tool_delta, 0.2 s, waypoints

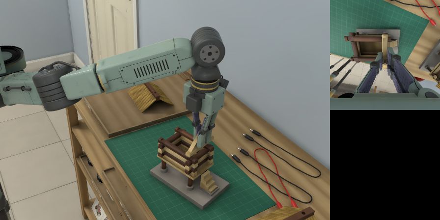R 97 609 778, 0 100 0, 73 0 -68, 9. Base. Camera 779, 1 56 83, 100 -1 0

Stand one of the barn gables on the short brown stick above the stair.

R501500510500500500491 B500500500
